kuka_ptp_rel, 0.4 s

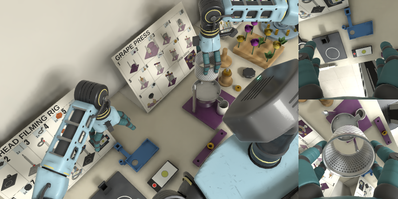R joints 114 44 -94 103 -70 98 82, 443 -157 283, -1 1 -100, -93 38 1, 74, tips 19 -44 131, 19 46 131, -19 46 131, -19 -44 131. L joints 118 66 -101 118 -73 98 -38, 401 255 253, 0 0 -100, 0 -100 0, 112, tips 19 66 131, 19 -66 131, -19 -66 131, -19 66 131. Torso joints 656. Base. Camera -52 271 1014, 53 -20 -82, -51 -85 -13

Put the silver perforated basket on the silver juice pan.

R: PTP_REL {A1 -7.99, A2 2.02, A3 -4.39, A4 4.03, A5 -8.32, A6 -8.63, A7 0.73}
R: GRIP(58.9)
L: PTP_REL {A1 0.02, A2 0.02, A3 0.01, A4 0.06, A5 0.01, A6 0.00, A7 0.05}
